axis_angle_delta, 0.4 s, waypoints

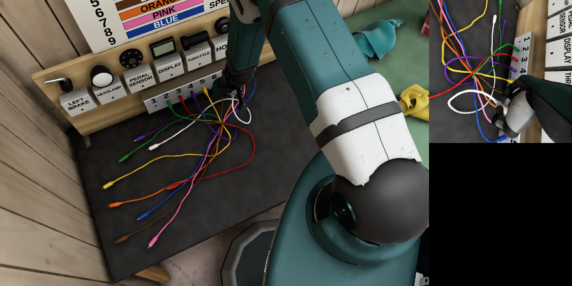R 398 -394 111, -31 -46 -83, 93 6 -37, 0, tips 17 37 105, 19 57 108, 6 45 63. Base. Camera 188 181 990, 21 -39 -90, -92 -39 -4

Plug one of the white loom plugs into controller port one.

position: 7.2 6.5 -0.1; rotation: 0.10 0.31 0.95 17.3; thumb: 0.3 1.2 -0.6; index: 0.2 -1.4 -0.9; middle: 0.0 -0.1 0.0
base: 0.1 0.0 0.1
